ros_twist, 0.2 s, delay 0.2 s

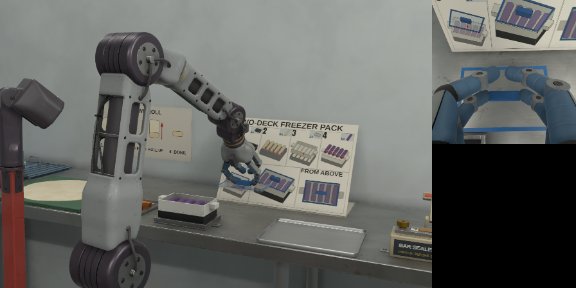R 880 -91 121, 65 -1 -76, 1 -100 1, 5, tips 18 -12 143, 18 9 142, -18 27 147, -18 -27 147. Base. Camera -554 -595 432, 91 38 -14, 39 -92 3

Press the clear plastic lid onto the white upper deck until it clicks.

twist: {linear: {x: -0.171, y: 0.158, z: 0.000}, angular: {x: 0.02, y: 0.02, z: -0.01}}
gripper: {position: 0.005}
thumb: {thumb_x: 0.000, thumb_y: 0.000, thumb_z: 0.000}
index: {index_x: 0.000, index_y: 0.000, index_z: 0.000}
middle: {middle_x: 0.000, middle_y: 0.000, middle_z: 0.000}
ring: {ring_x: 0.000, ring_y: 0.000, ring_z: 0.000}
cmd_vel: {linear: {x: 0.000, y: 0.000}, angular: {z: 0.00}}
